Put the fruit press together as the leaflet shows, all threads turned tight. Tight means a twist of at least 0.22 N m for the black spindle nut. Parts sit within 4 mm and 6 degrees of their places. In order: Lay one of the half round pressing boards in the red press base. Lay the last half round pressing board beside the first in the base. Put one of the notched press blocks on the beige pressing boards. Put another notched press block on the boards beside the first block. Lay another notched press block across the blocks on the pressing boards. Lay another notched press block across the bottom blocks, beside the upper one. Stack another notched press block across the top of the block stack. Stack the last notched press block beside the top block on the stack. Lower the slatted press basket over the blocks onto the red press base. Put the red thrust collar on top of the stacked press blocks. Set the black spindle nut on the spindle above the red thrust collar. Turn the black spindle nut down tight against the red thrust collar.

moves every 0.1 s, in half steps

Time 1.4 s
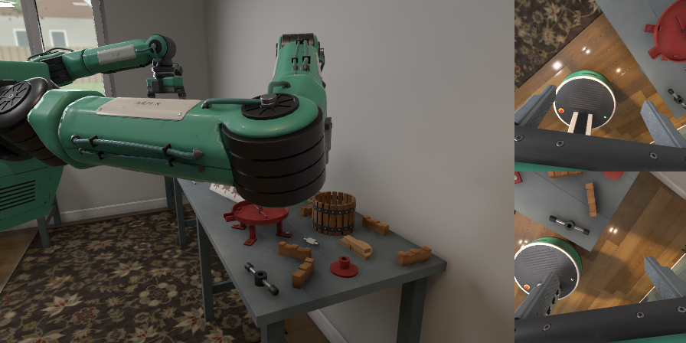C514 R523533425500600500589500454110e506509338 L431521521499600501589501453110e339478534

R496498499 L496498499
B503500499
B510500498
B519499496
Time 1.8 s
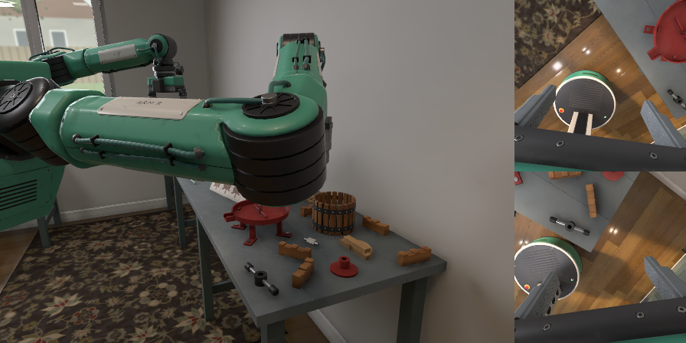C514 R524533426500600501588500453110e506509339 L432520523499600501588501453110e340478536

B529499495
B538499493
R500498502 L500500502 B545499491
B551498490
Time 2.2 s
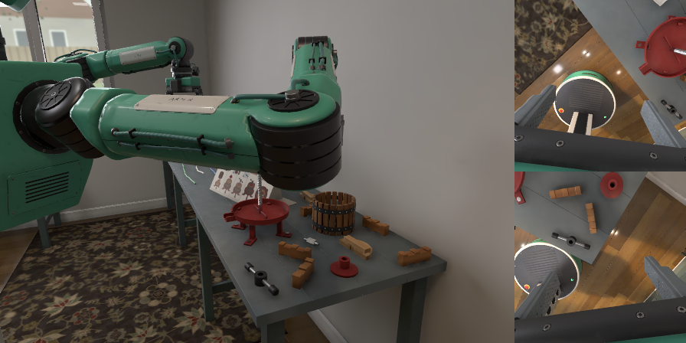C514 R533533438500600500587500451110e513508349 L444521536499600500587501451110e351478549

B555498490
B557498489
B556498489
B555498489
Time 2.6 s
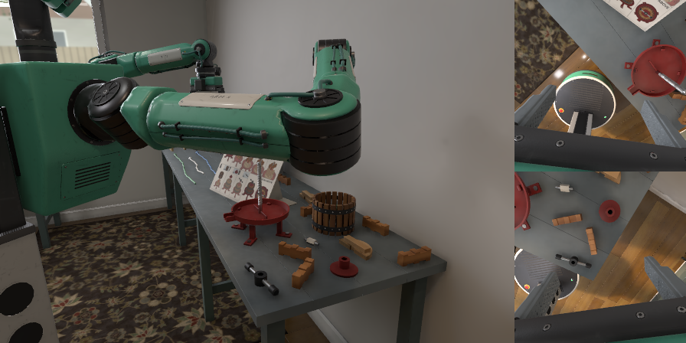C514 R547533453500600500586500448110e523509365 L461521554499600500586501448110e368478570

B552498490
B548498491
B541498492
B533499493
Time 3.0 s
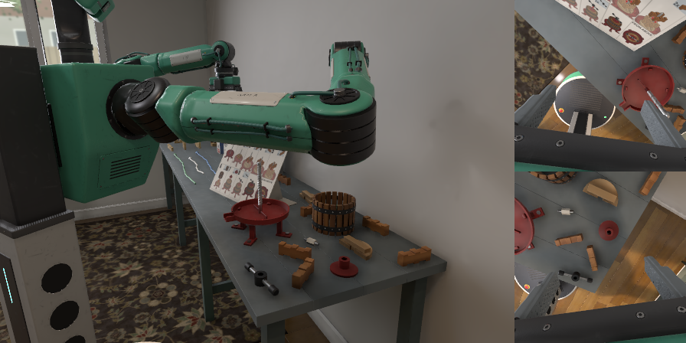C514 R558534465500600500584500446110e533509378 L475521569499600500584501446110e383478587

B524499495
B514500497
hold
hold
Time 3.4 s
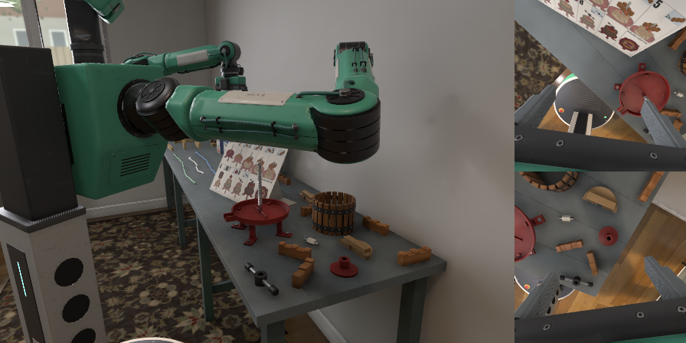C514 R561533467500600500584500445110e536509382 L478521572499600501584501445110e388478593

hold
hold
hold
L498500502
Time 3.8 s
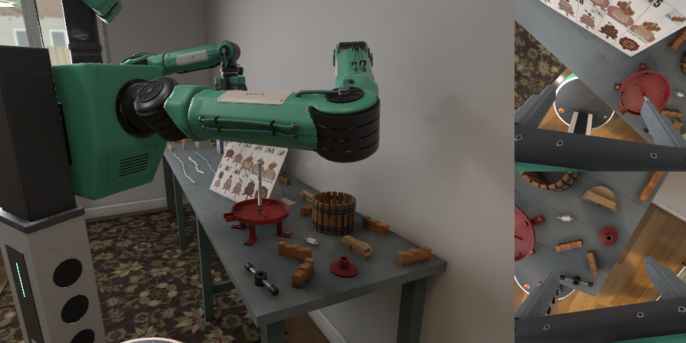C514 R561533467500600500584500445110e536509382 L478521572499600501584501445110e388478593

hold
R494496499500502500500
R493496503
R493496505500504500500
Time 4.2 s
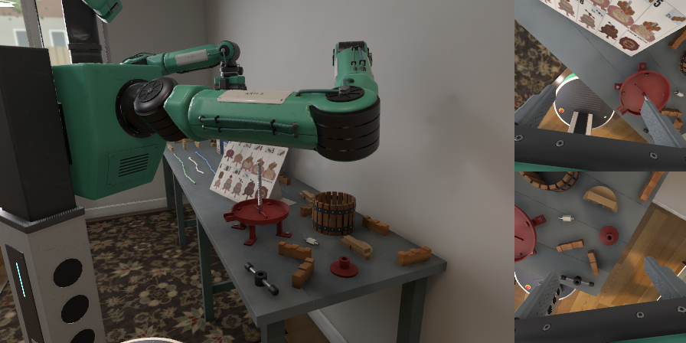C514 R560533468500600500583500445110e536508382 L478521572499600501584501445110e388478593

R493494507500506500500
R493494509500506498500
R490494511500508498500
R488492510500510500500
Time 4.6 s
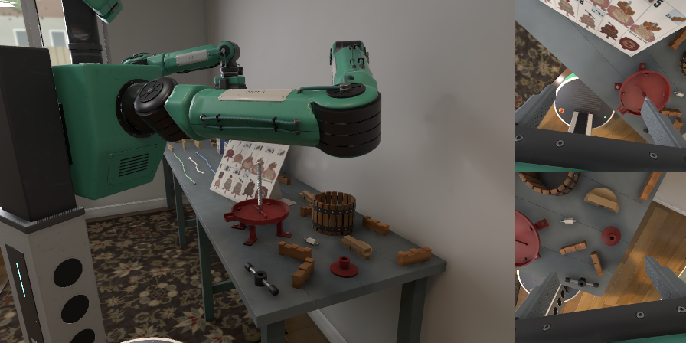C514 R559532470501600500580500440110e537507383 L478521572499600501584501445110e388478593

R490492511500512500500
R490492511500512498500
R488490512500514498500
R488488510500516498500
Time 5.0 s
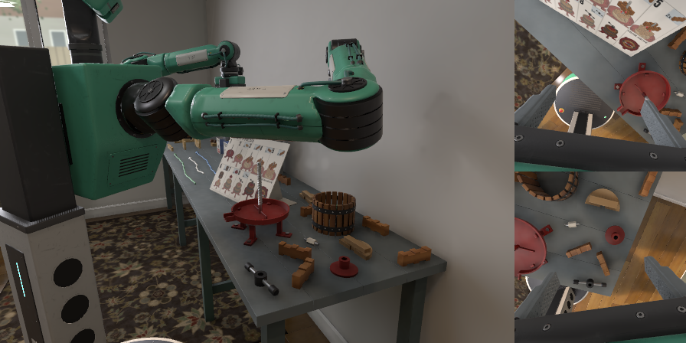C514 R558531472501600500574499433110e538505385 L478521572499600501584501445110e388478593

R488486510498516498500
R489486508498518498500
R489486506498520498500e504486511
R490486503498522498500e505486509
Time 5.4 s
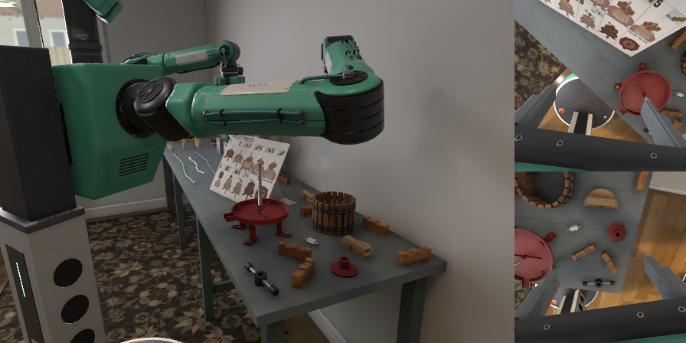C514 R556529474503600498563497422110e539503387 L478521572499600501584501445110e388478593

R490484501498522498500e498466500 Le505500497
R492484499501524496500e495462495
R493476493501530496500e493456495
R492472487499540494500e489448490
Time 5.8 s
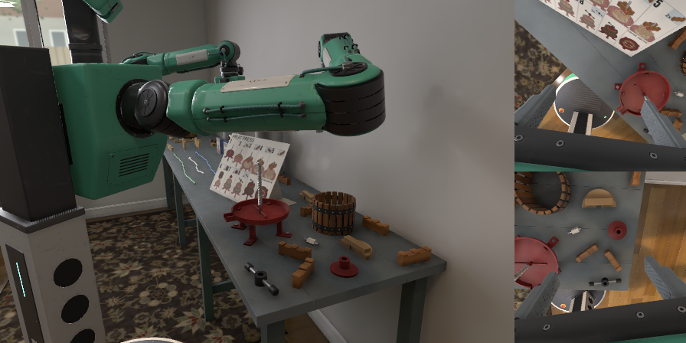C514 R555527474504600497554496416110e539499388 L478521572499600501584501445110e388477593

R493474481499544494500e486454484
R493476477499546494500e485458482
R494480475501542496500e483462481
R495486477501534496500e483468479
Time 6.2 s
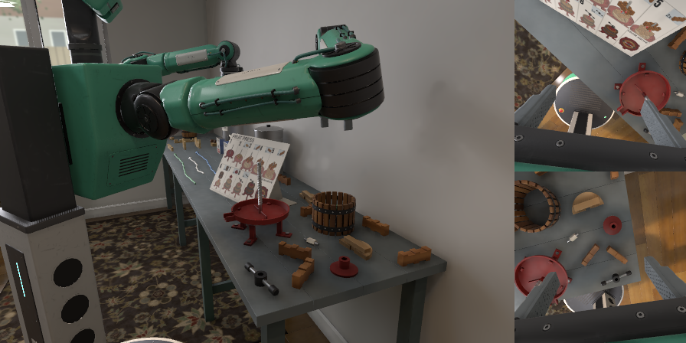C514 R554523470506600496526494404110e536493384 L478521572499600501584501445110e388477593

R495488477501532496500e484474484
R496488475500532498500e485480482
R496490473502532498500e483486479
R496492471502532498500e483490479
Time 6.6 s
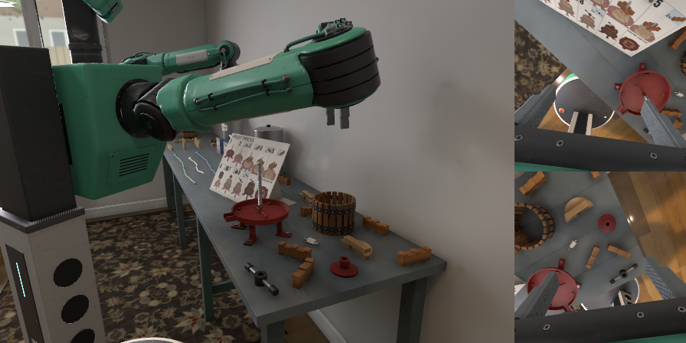C514 R554521465507600495501495400110e532488380 L478521572499600501584501445110e388477593

R496494471502532500500e487500482
R496496473502532500500e487500482
R496498473502530500500e487502482 L498498500
R494500475502528500500e487504482
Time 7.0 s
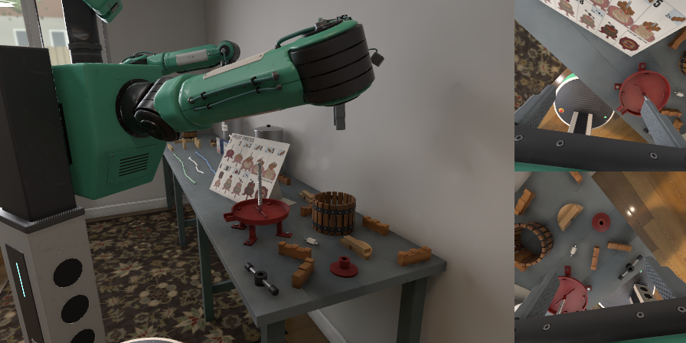C514 R554521459505600496478497402110e528486375 L478521572499600501584501445110e388477593

R494500475504526501500e487510482
R493500477504524503500e488510484
R495500479504524503500e490510486
R495502481502522502500e492512487
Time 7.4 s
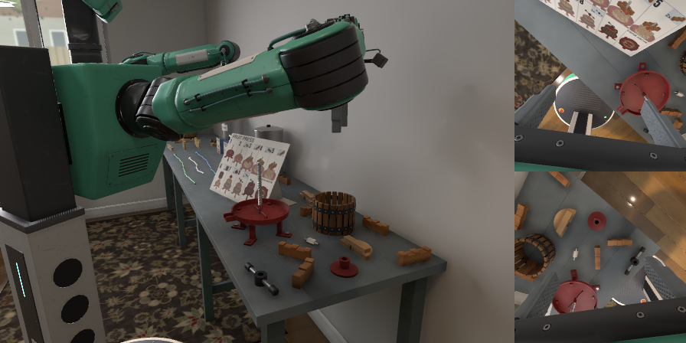C514 R553521455503600497462499407110e524487370 L478521572499600501584501445110e388477593

R494502483502520502500e492512487
R494502485502518502500e492510487
R494502487502514502500e494510489
R494502489502512502500e495510491
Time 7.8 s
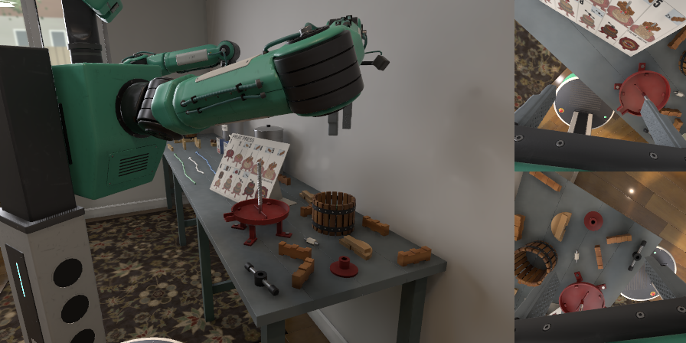C514 R553523451501600499450500414110e522489367 L478521572499600501584501445110e388477593

R495502491502510502500e497506495
R495500493502508500500e497506495
Re500508498
R496498497500502500500
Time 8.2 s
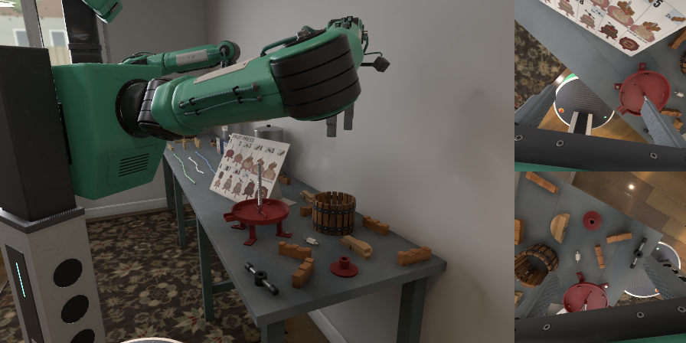C514 R552523450500600500445500416110e521490366 L478521572499600501584501445110e388477593

hold
hold
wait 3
R494496499
hold
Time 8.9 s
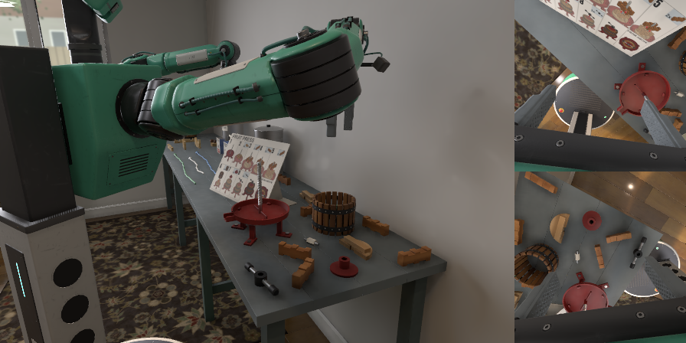C514 R552523450500600500445500416110e521490366 L478521572499600501584501445110e388477593

R494496497
hold
hold
R502516512498504498460
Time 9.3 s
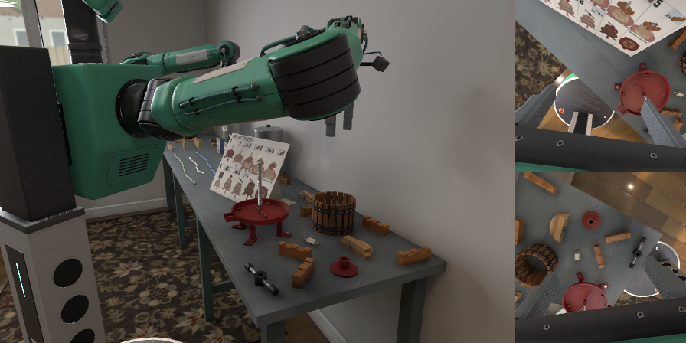C514 R552523450500600500445500416110e520490366 L478521572499600501584501445110e388477593

R510538526499510496460
R517560539497514493460
R521574548495518493467
R523582552493520493500
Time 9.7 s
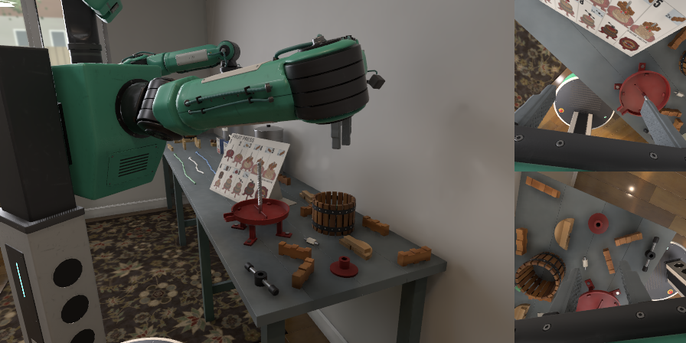C514 R556535458503600497437500422044e527493372 L478521572499600501584501445110e388477593

R523584550493522491500
R523586550493522491500
R521586548495520493500
R521588548495520493500
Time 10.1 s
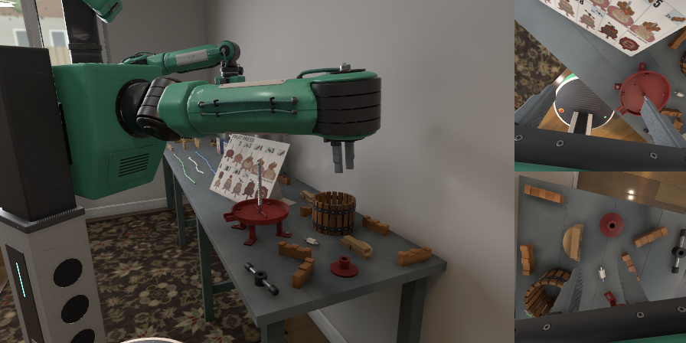C514 R561554469507599491426499433044e536502383 L478521572499600501584501445110e388477593

R522588546493522493500
R520590545491522493500
R518590545491520493500
R518590543493520493500
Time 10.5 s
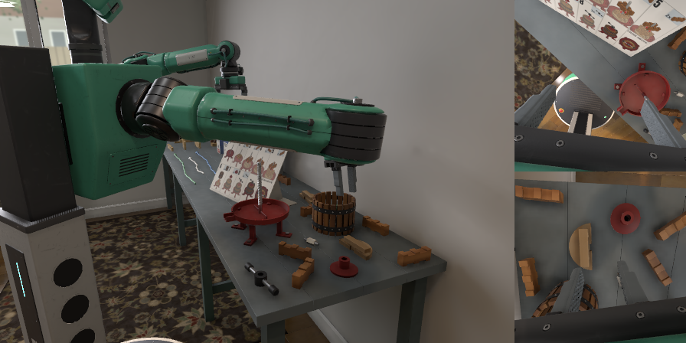C514 R566572478509598484417499445044e543516397 L478521572499600501584501445110e388477593

R518590541493520493500e516558567
R517588539495516495500
R515582535495512495500
R510568526496508497500
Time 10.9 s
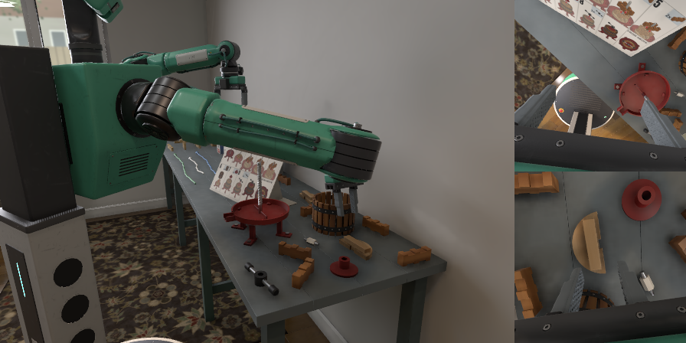C514 R571594487510597477410499457044e546528410 L478521572499600501584501445110e388477593

R506550517
R503524508
hold
R498496500
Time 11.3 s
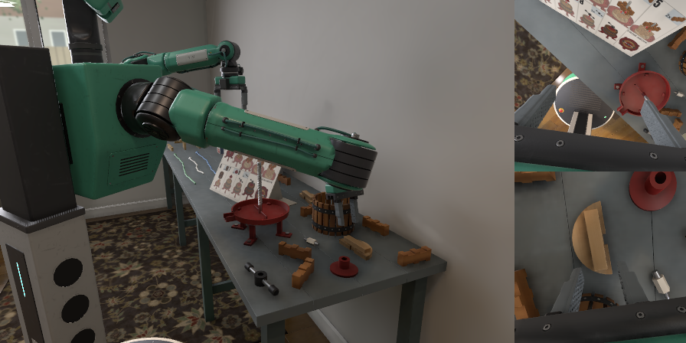C514 R572601490510596476409499459044e546532414 L478521572499600501584501445110e388477593

hold
R498500500
R500514500
R500530500502500498500
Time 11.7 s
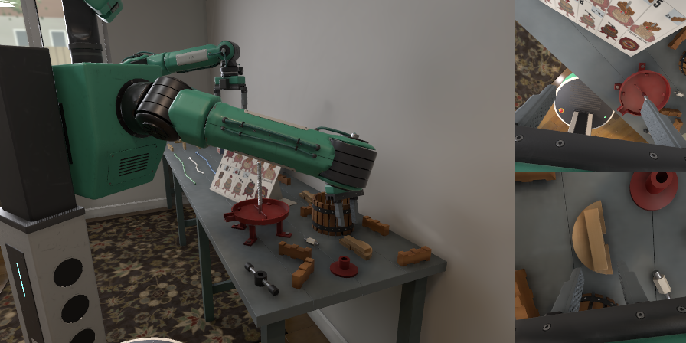C514 R573602490510597476409500458044e546533414 L478521572499600501584501445110e388477593

R500544498
R500548498502500500500
R498540498
R498530498
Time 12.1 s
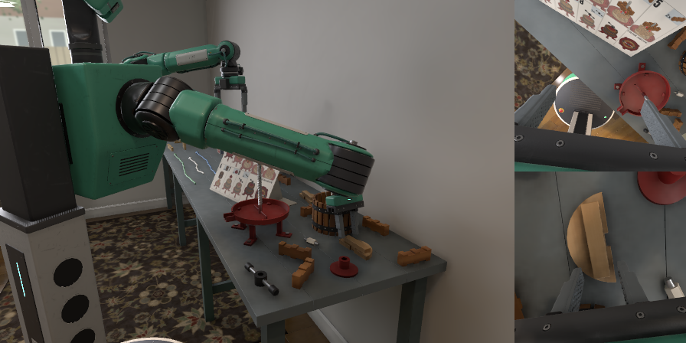C514 R573612490510597477409500459044e545536414 L478521572499600501584501445110e388477593

R498516500
hold
hold
hold
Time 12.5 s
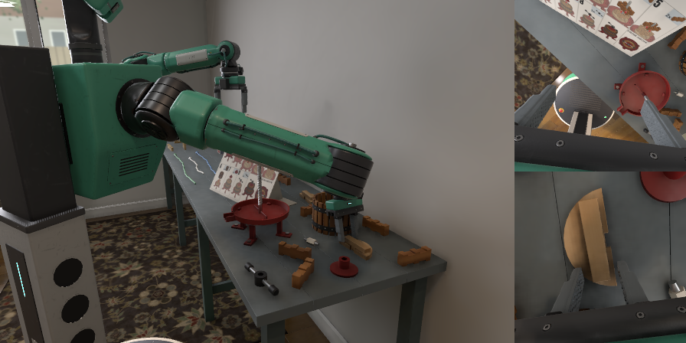C514 R573614490511597477409500458044e544537415 L478521572499600501584501445110e388477593

R496496499500500500460
R496496499500500500460
R498496500500500500468
hold
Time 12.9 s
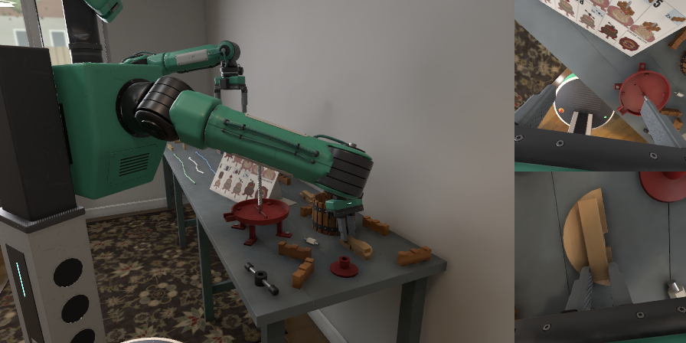C514 R573614490510597477409500458022e544537415 L478521572499600501584501445110e388477593

hold
hold
R498474500500492498500
R498446500500482498500
R500418500500474500500
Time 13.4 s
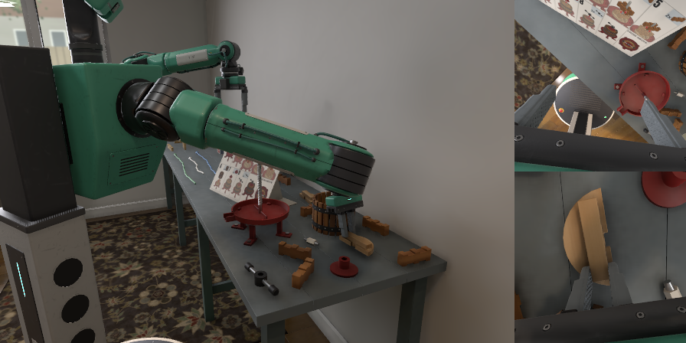C514 R573609490513597478412501453022e545535413 L478521572499600501584501445110e388477593

R498402502500468500500e508460487
R495400509500464500500e508462489
R487406516500464500500e507472497
R478420525500462500500
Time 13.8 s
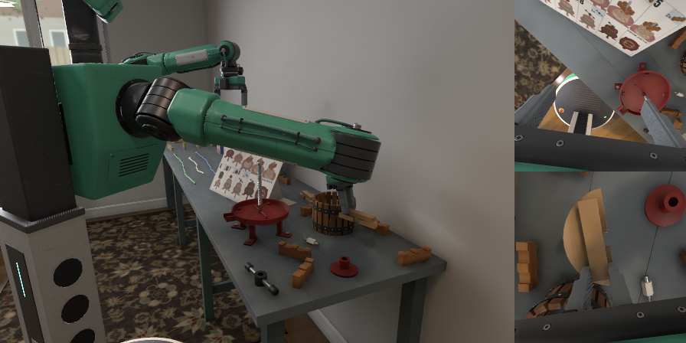C514 R572591491517597482425501434022e546527410 L478521572499600501584501445110e388477593

R471432532498462500500
R464446541498462500500
R457458548500462500500
R454464552500462500500
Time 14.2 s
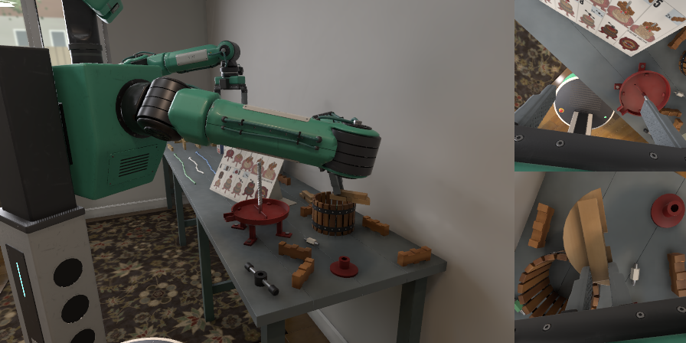C514 R566578499521597487446500416022e547526414 L478521572499600501584501445110e388477593

R452468554500462500500
R452468554500464500500
R450468553500464500500
R448466551500462500500
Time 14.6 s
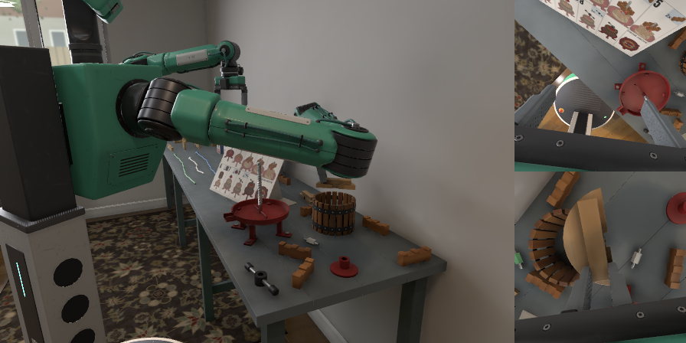C514 R555571512524597494475500403022e549528423 L478521572499600501584501445110e388477593

R447468547500462500500e506498543
R447468543500462500500e504498541
R446468539500462500500e502502541
R444470534500462500500e500504540
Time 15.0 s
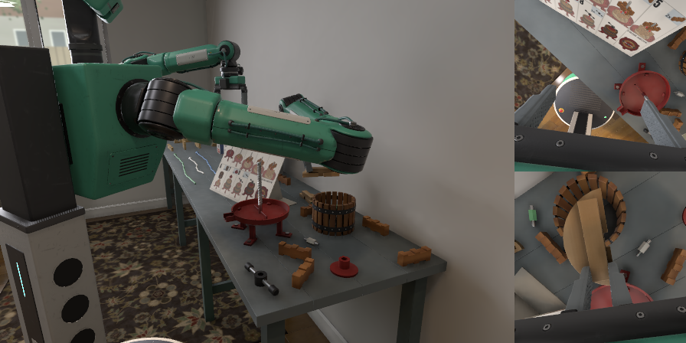C514 R544564522525597501504500400022e550528432 L478521572499600501584501445110e388477593

R445470532502462500500e501500536
R443470528502462500500e501496533
R440468524500462500500
R439470519500462500500
